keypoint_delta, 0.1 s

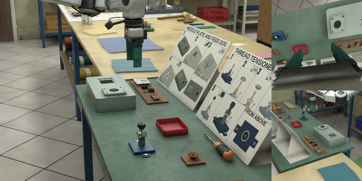R -10 416 1601, 0 100 0, -24 0 97, 94. Camera 638, 0 32 95, 100 1 0

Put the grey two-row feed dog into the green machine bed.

R511516540489501539509501461
